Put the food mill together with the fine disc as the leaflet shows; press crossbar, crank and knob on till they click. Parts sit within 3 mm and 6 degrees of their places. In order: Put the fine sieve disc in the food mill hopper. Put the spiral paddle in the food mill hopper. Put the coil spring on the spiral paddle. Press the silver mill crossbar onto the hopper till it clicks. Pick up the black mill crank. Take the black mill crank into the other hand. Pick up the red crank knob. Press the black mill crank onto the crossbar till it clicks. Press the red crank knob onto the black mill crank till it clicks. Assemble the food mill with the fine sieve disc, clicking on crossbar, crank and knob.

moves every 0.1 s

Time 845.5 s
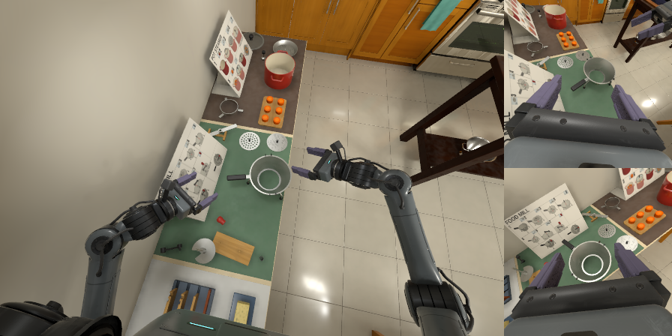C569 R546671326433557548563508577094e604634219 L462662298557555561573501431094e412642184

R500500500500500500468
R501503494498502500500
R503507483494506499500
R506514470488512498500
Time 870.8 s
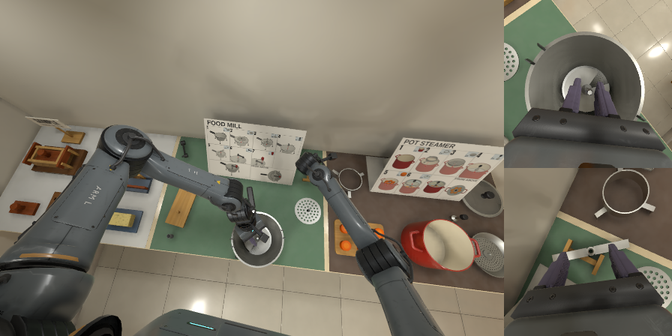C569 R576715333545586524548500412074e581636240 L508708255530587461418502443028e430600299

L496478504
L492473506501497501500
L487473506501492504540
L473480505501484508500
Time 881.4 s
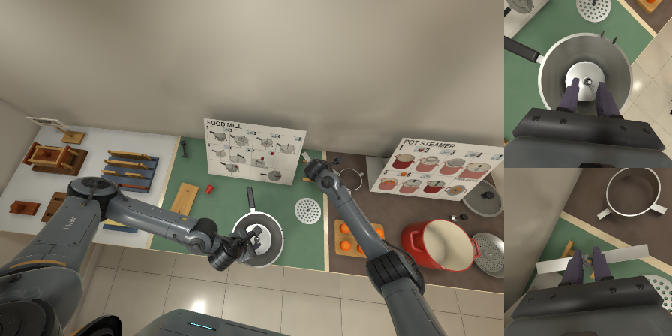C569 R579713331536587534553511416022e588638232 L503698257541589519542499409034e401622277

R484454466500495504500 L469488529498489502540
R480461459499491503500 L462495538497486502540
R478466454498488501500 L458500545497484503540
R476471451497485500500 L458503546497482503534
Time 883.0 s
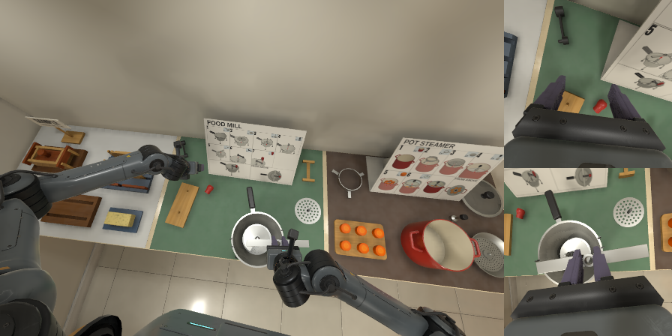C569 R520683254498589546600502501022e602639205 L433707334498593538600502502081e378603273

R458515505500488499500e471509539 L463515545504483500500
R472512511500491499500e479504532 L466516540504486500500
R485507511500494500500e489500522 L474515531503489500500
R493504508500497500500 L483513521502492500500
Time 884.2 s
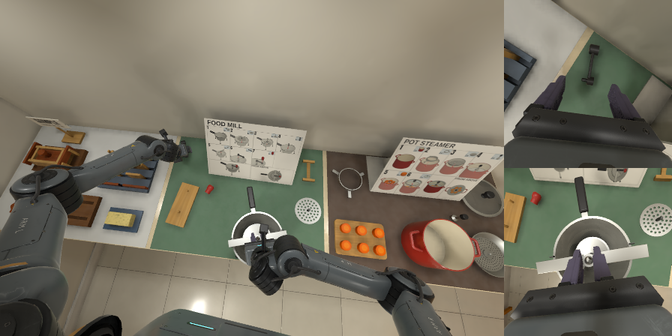C569 R506691259493588546599500516022e592640224 L414721357488590541596500528081e388610278

R500517502500501500500 L498532509501501500500
R500515500 L498534509
R500514498 L498529505500501500500
R501513500 L499519504500501500460
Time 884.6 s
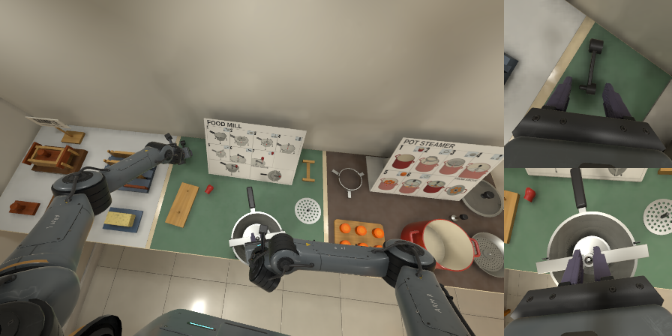C569 R506698259493588546599500515022e591632240 L414735360488590542596500527052e400618280

R500512501 L498509503500500500460
R500512500 L499502500500500500460
R501507500 L500500499500500500470
L500500500
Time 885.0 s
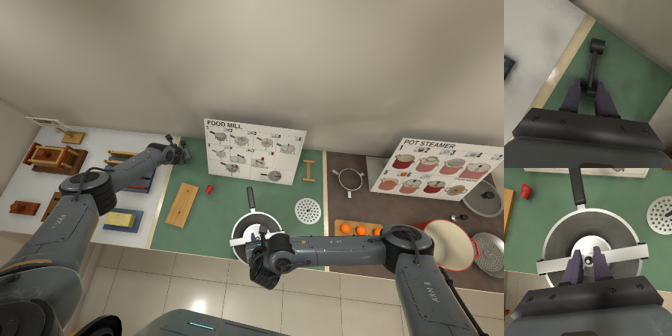C569 R506702259493589546599500515022e589626248 L413736360488590542596500527029e402620280

hold
hold
R500501500
R500506499
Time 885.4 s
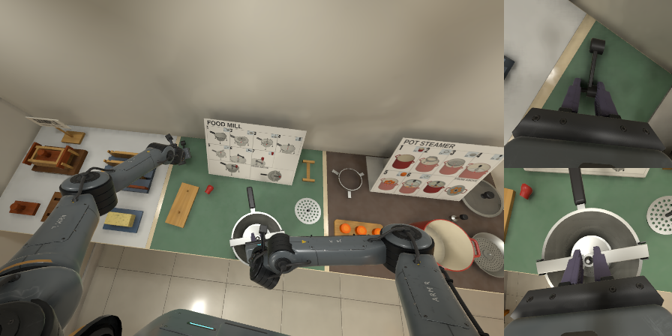C569 R506702259493589546599500515022e589626249 L413736360488590542596500527029e402620280

R500510499
R500508499
R500507499
hold
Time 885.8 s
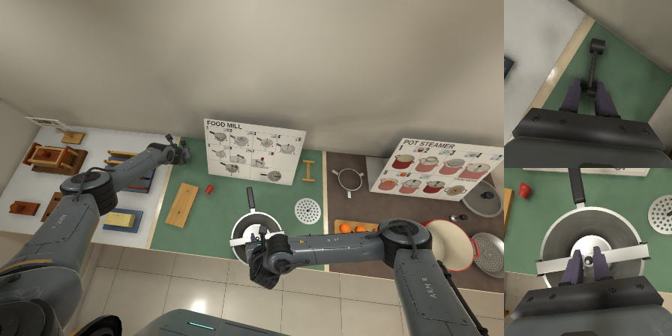C569 R506704259493588546599500515022e588624251 L413736360488590542596500527029e403620280

hold
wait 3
R500505499
R500502499
R500499499
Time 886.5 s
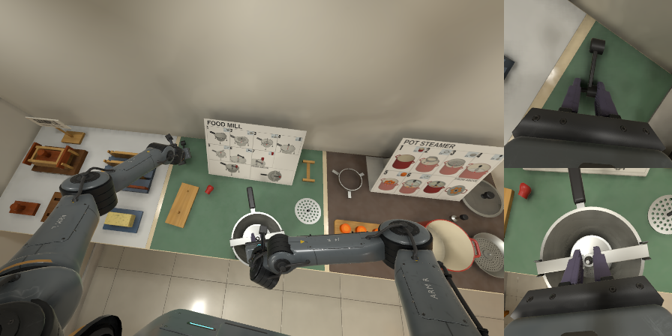C569 R506703259493588546599500515022e588624251 L413736360488590542596500527029e402620280

R500496499
R500494500
R500495500
R500498501
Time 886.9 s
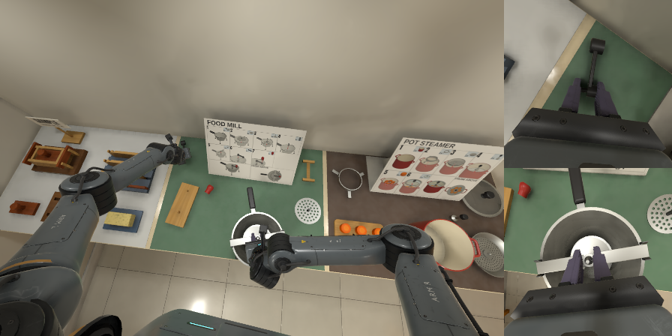C569 R506703259493589545599500515022e589626249 L413736360488590542596500527029e402620280

R500500501
hold
hold
R499500501
R499501501500500500518
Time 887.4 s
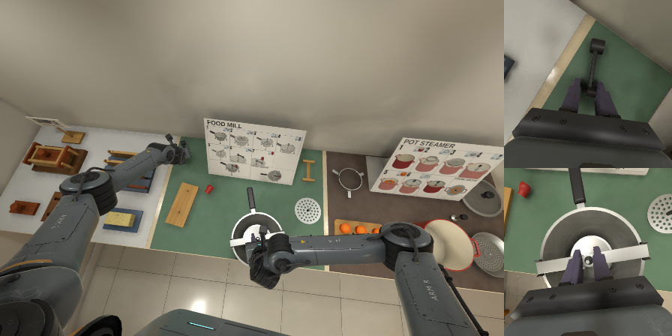C569 R506703259493589546599500515022e589625250 L413736360488590542596500527029e402620280

R500501502
hold
hold
R500498498 L500498499
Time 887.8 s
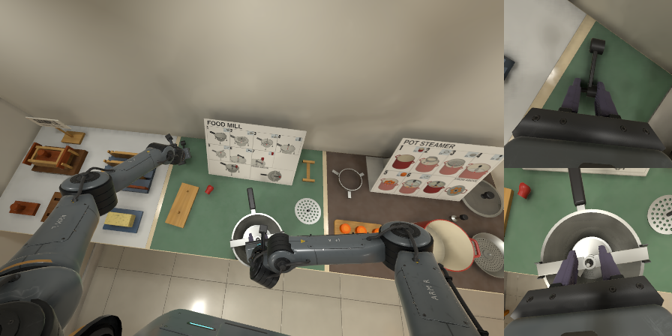C569 R506703259493589546599500515040e589625250 L413736360488590542596500527029e402620280

R499488496 L501489499501499498500
R500478494500501501500 L502478497502497495500
R501477495501507503500 L508468487503492487500
R501481497502515507500 L518462477504488479500
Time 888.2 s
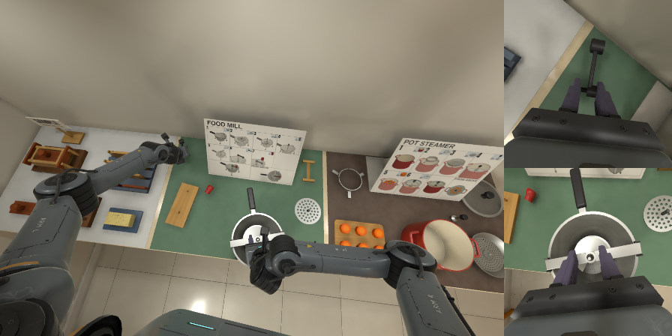C569 R506695258493588546599502511040e592633237 L416727358494590544594490533029e390615276

R499483498502523511500 L523460470503486473500
R498482500503529514534 L527461468502484469500
R497483500503531517500 L528463467500484468500
R496483502504531518500 L528466466498485468500
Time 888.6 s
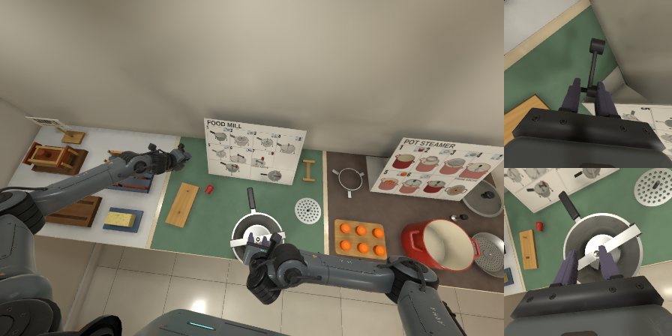C569 R505688257494585552593524471041e594635231 L426709343522585548571452552029e371606263

R495484503504531518500 L528468468496485467500
R494485502504530519500 L527469467494486467500
R494487503504529519500 L526470467492488467500
R494487504504529519500 L526470468490489467500
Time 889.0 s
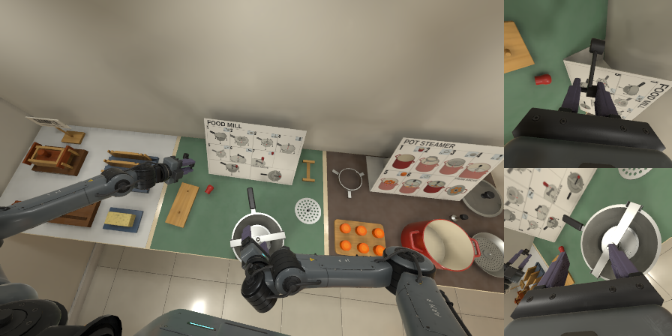C569 R503681258496581559560549437074e592634237 L438695329550571549528433569029e362599252

R493487503504529520500 L526470468488490467500
R492487504504529521500 L527471467486491468500e492488490
R492488505505528522500 L527471467485493468500
R492488504505527523500 L526470467484495468500
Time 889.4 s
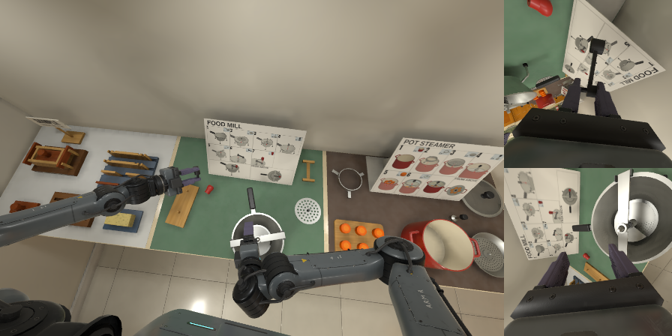C569 R499676260499576565509565425074e587632243 L450682315574550545486446583029e358594247

R492488505505527523500 L527470465482497470500
R492488505505527523500 L528469464480498470500
R490487505505526524500 L530468463479500471500
R490487505505525524500 L531468463480502472500
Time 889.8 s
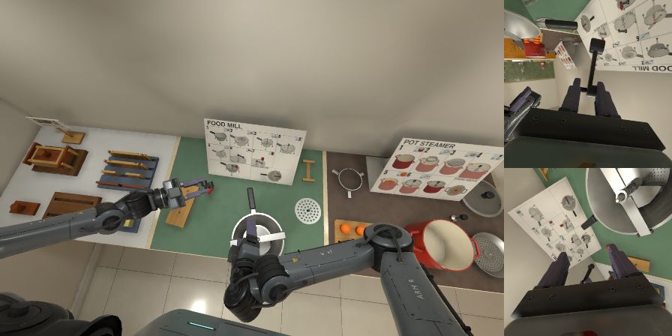C569 R495670262500570571455564437074e581629250 L462668298590525537467484593029e357594243

R490488506505524523500 L531470465481503475500
R491489506504521521500 L530473468483504478500
R492492505503515516500 L524480478487504484500
R495494504503510510500 L518488487492503491500
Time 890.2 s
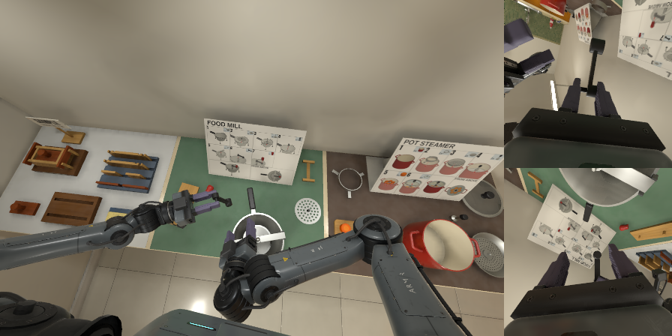C569 R491665264502566575421548460074e575627255 L475656285596503528472519594029e358599241

R497496502502506506500 L512493494496502495500
R498498501501503504500 L507497498498502497500
hold
R499500500 L501500500499500500500
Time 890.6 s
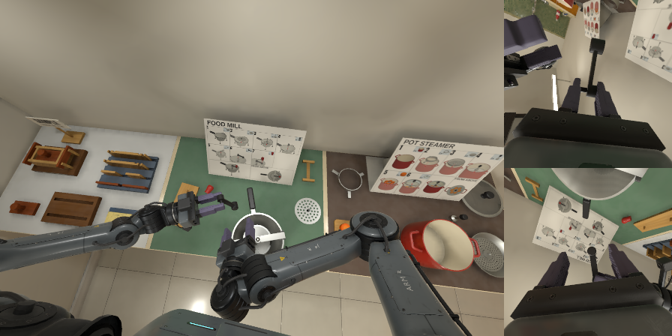C569 R491664265503564576416543467074e573626256 L479654284597499526475525594029e359602242

hold
hold
hold
R497506511500500500472
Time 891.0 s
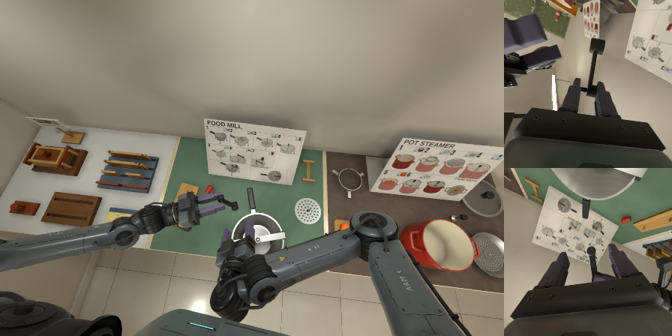C569 R490664266502565576416543466074e573626256 L479654283597499526475525593029e359601242

R494512522500501500500
R493516529
R494517531500501501500
R496513526
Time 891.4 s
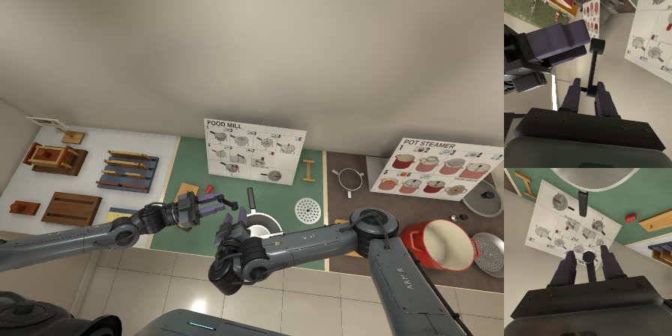C569 R488672278504564577415543468046e572624258 L479654284597499526475525593029e359601242

R497509517
R499505508
hold
hold
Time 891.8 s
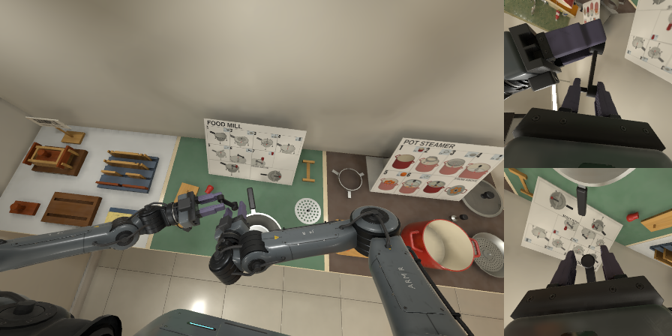C569 R487673282503564576415542468046e572623259 L479654284597499526475525593029e359601242

R500499500500500500460
R500500500500500500460
R500500500500500500460
hold
hold
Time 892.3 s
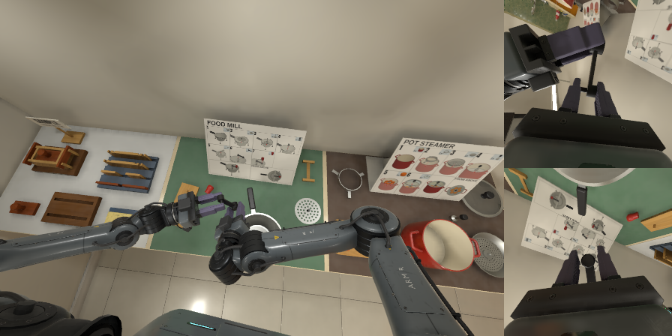C569 R487673282503564576415542468028e572623259 L479654284597499526475525593029e359601242

R500500500500500500465
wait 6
L500500500500500500517
hold
hold
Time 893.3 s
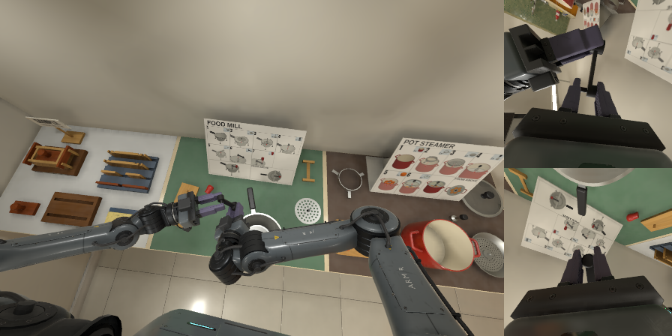C569 R487673282503564576415542468023e572623259 L479654284597499526475525593033e359601242

hold
hold
hold
L494500499
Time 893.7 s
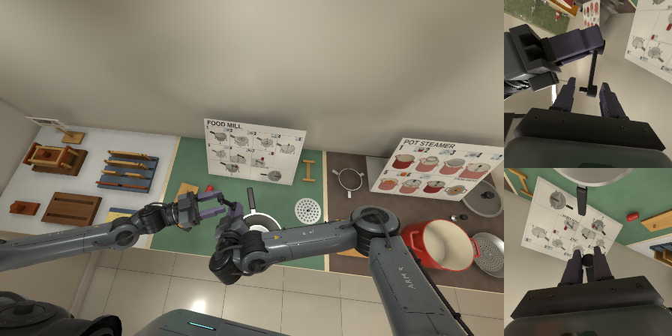C569 R487673282503564576415542468023e572623259 L478654283597499526475525594046e359601242

L483500495
R503503495496499501500 L475501493500500502500
R508509487488498502500 L474503494499501506500
R513514481483495502500 L478509497496502514536
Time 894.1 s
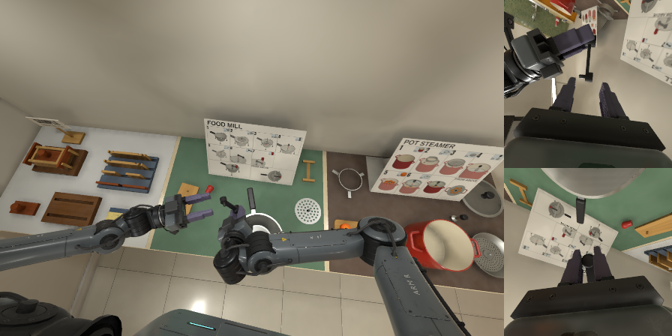C569 R489676278500574568416537461023e577627253 L468656281597507525474525593046e355593240

R515515478481492502500 L480516502493504524500
R514513481484486497500 L483521506492505530500
R511510487491478489500e511522452 L486523508491505533500
R507506492497471484500e504511473 L489524509490505534500
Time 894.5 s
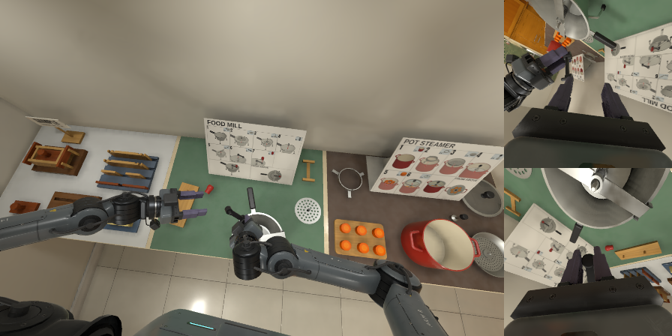C569 R495681271493586551434534433023e587641228 L461665284584552515469524592062e353579243

R506504494500469482500e503505485 L489523511491505535500
R506504494501469482500 L489522510491506534500
R506503494502469483500 L489520509491506534500e522541534
R506503494503469483500 L490519510491506534500
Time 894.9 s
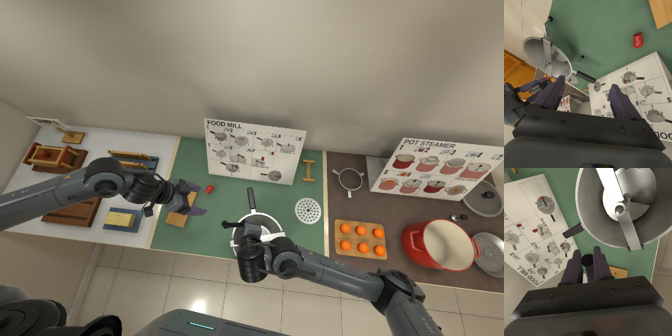C569 R497683268492587549483547414023e588642223 L456674288548588500466519592082e358590252

R506504495503469482500 L491519511492507533500
R505504495502471483500 L492517511493510530500e553531558
R504503495501476486500 L495513508495514523500e546504555
R503502496502479488500 L496510507496517518500e539483550
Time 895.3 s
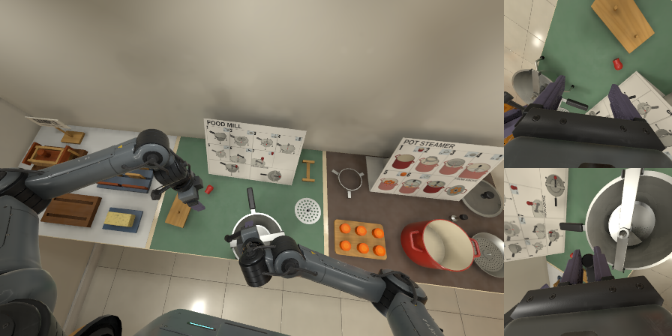C569 R499684266493587549531549418023e589642222 L453681292509599487475515596082e378601274

R503503496502478488500 L495511507496519515500e537475545
R505503497502474485500 L496513511496525511500e536478537
R505504494502471483500 L496516512496531506500e532482528
R505504493502469482500 L498517513496534500500e523488518
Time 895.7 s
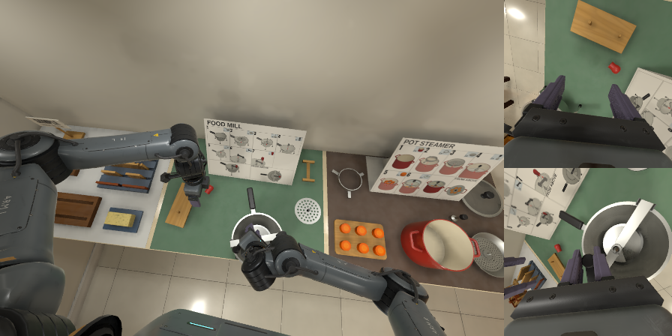C569 R502686263493587549571539442023e589641223 L451688297489598483514519597082e393592291

R506504495502468482500 L499517514496535495500e512497508
R505505494502468482500 L499517513496535494500e508502504
R505505493503469482500 L500516513496535494500e509502504
R506504494503471483500 L501515513497535493500e509501504
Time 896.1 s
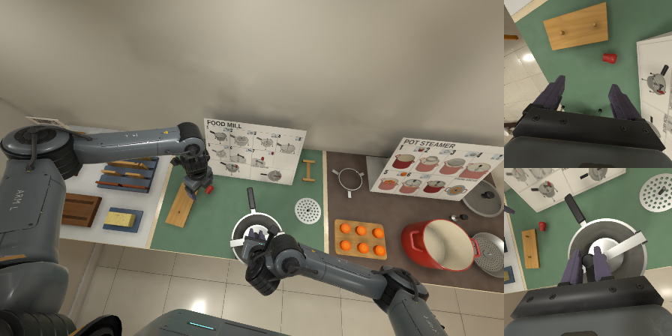C569 R504687261493586550598516486023e589641224 L450695303489598482564521574082e398591294

R506503495502474485500 L501516513497535493500
R504504495501481489500 L500516512496535494500
R503503496500488493500 L500516511496535494500
R502501499500493496500e504498501 L500516513497535493500
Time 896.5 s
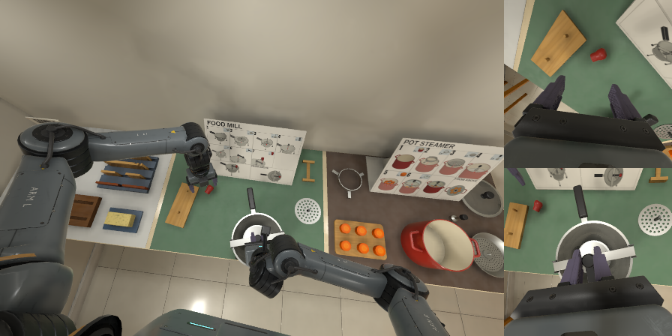C569 R506689259493587549599501512023e589641225 L451702309489598482594516529082e403593296

R501501499500496498500 L500518512496535493500
R501500500 L501518512496535494500
L501519512497534494500
L501519511497532494500
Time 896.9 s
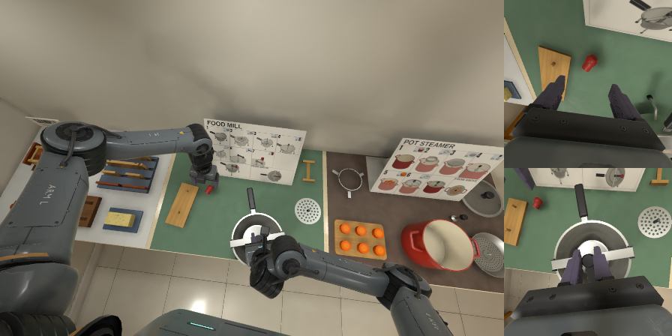C569 R506689259493587549599500515023e591640226 L451711314489598482597507477082e410594298

L500518509497528495500
L500515506498521496500
L500511503499513497500
L500506501500508498500
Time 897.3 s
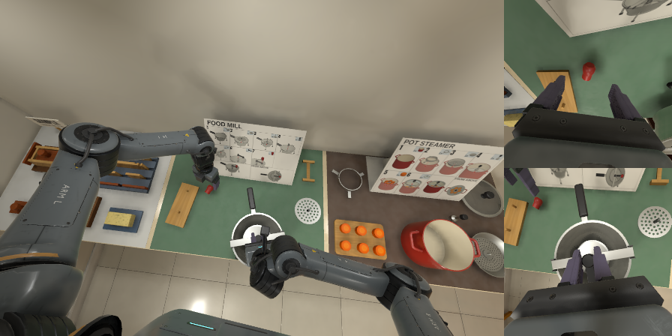C569 R506689259493587549599500514023e591640226 L451717316489598482587500450082e415597298

L500503501500504499500
hold
hold
L500500499500500500500
hold
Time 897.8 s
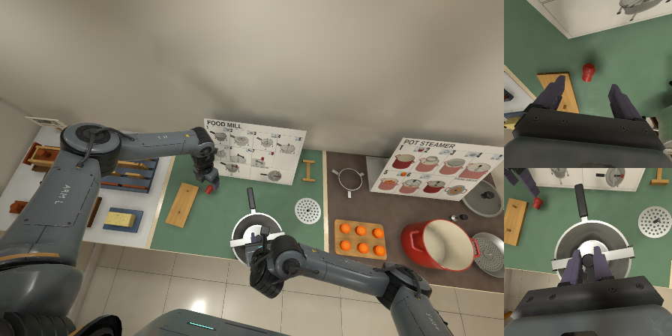C569 R506689259493587549599500514023e591640226 L451717316489598483585500448082e415597298

L500500500
hold
R500502500 L500504499501500499478e500499501
R499507498500499500500 L499514497505501497500
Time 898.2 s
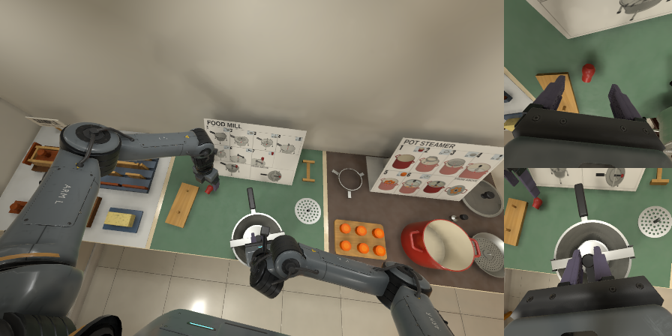C569 R506689259493587549599500514023e591639227 L451718316491598484585500448082e415597298

R499511498 L497525495508501496500
R499512499 L497534496509500495500
R500512499500500500500 L499536498509500494500
R500512499 L499528498
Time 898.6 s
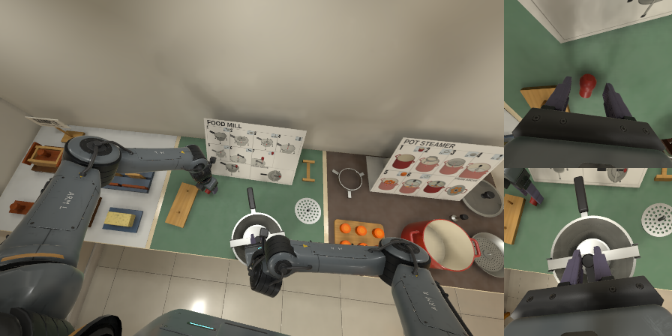C569 R506694258492586550599500515023e589632241 L450733314498600496585500447060e411604294

R501512500 L499518500502500499460
R501510501 L501508501501500499460
R500508500 L500502499500500500460
L499500499500500500490
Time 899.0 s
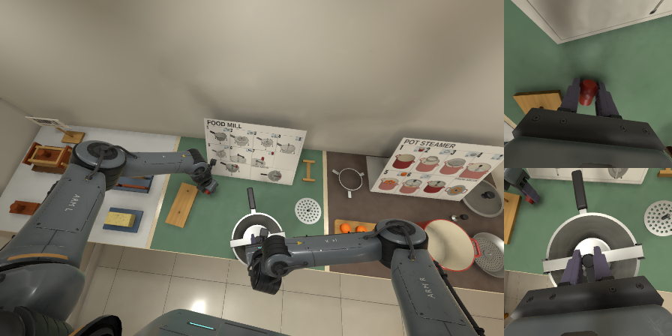C569 R506699258492586550599500515023e586625251 L450736314498600497585500447031e413607293

L500500500500500500490
R500500499 L499500500500500500490
L500500500
hold
hold
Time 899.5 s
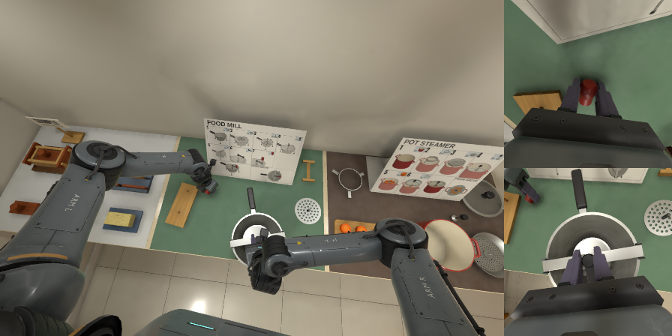C569 R506699258492587550599500515023e586625252 L450736314498600497585500447031e412607293

R500502500
R500507499
R500512499
hold
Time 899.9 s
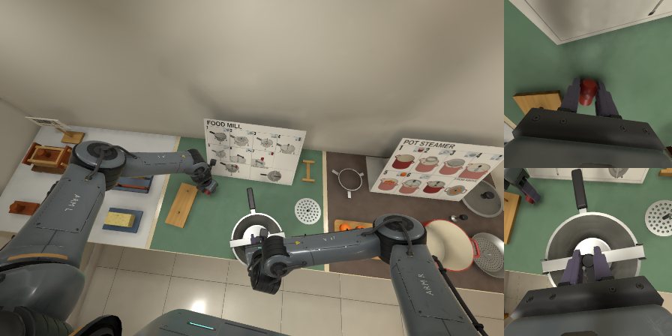C569 R506700258492586550599500515023e585623254 L450736315498600497585500447031e412607293

hold
R500508498
R500507498
hold
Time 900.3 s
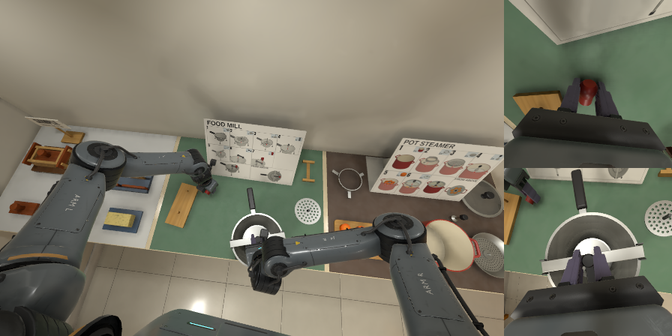C569 R506699258492586551599500515023e585622254 L450736315498600497585500447031e412607293

hold
hold
R500506498
R500503498
R500500499
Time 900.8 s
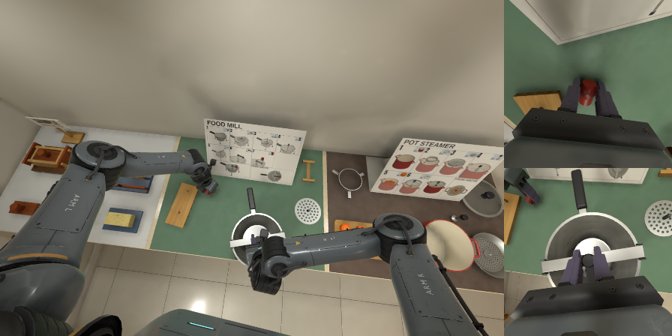C569 R506699258492586551599500515023e585623254 L450736315498600497585500447031e412607293

R500497499
R500495500
hold
hold
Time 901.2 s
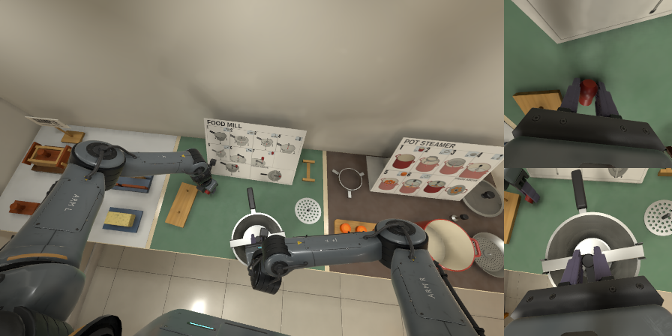C569 R506698258492587549599500515023e586625251 L450736314498600497585500447031e412607293

R500499500
hold
hold
hold
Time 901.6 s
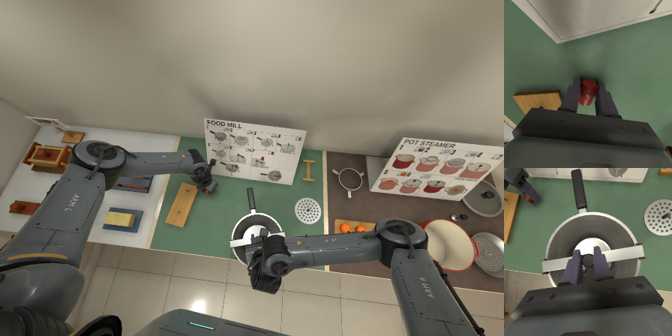C569 R506699258492587549599500515023e586625252 L450736314498600497585500447031e412607293

R500500500
R500501500500500500517
R500500501
hold
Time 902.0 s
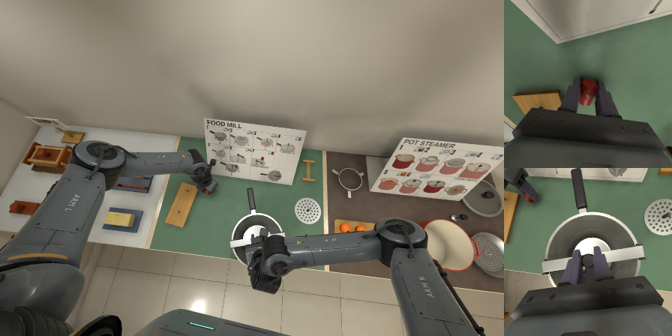C569 R506699258492587549599500515023e586624252 L450736314498600497585500447031e412607293

hold
hold
hold
R500499498 L500498500
